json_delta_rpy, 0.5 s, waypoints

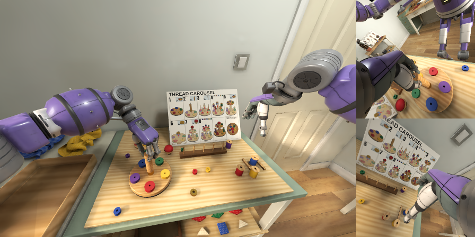R 535 -345 230, 0 0 -100, 99 -17 0, 96, tips 15 -12 123, 21 106 124, 4 106 125, -13 107 122. L 532 51 132, 0 -1 -100, 64 77 -1, 19, tips 15 -29 124, 24 -62 125, 6 -63 125, -10 -43 56. Base. Head -8 29. Camera 202 -13 459, 87 -13 -48, -15 -99 0

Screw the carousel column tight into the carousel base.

{"right": {"position": {"x": 0.3, "y": -0.3, "z": 0.6}, "rotation": {"roll": 0.1, "pitch": 0.0, "yaw": 0.0}, "thumb": {"thumb_x": 0.0, "thumb_y": 0.1, "thumb_z": 0.0}}, "left": {"position": {"x": 0.7, "y": 0.6, "z": -0.8}, "rotation": {"roll": 0.5, "pitch": 0.1, "yaw": -55.5}, "grip": 0.04, "thumb": {"thumb_x": -0.1, "thumb_y": -17.5, "thumb_z": -5.8}, "index": {"index_x": -1.7, "index_y": 9.8, "index_z": -3.2}, "middle": {"middle_x": -0.2, "middle_y": 10.0, "middle_z": -3.8}, "ring": {"ring_x": 0.0, "ring_y": 0.4, "ring_z": 0.0}}, "base": {"forward": 0.2, "left": -0.2, "turn_left": 0.0}}
